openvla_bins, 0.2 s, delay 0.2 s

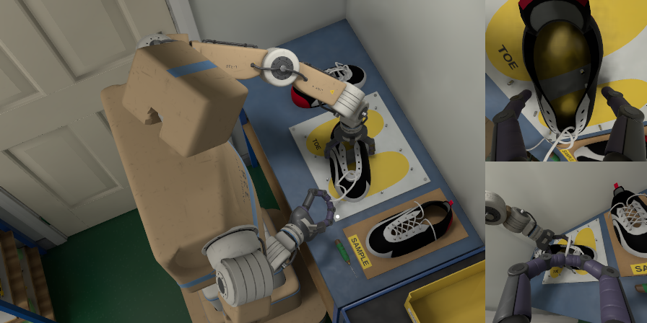R 230 97 1547, 67 -54 51, 45 84 30, 0, tips 0 -7 130, 0 5 131. L 318 -25 1763, 12 51 85, 99 -9 -9, 114, tips 0 66 146, 0 -65 147. Base. Camera 1660, -12 -41 -90

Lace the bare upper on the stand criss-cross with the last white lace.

128 128 128 128 128 128 0 128 128 128 128 128 128 128 128 128 128 128 128 217 128 123 128 128 132 128 128 128 128
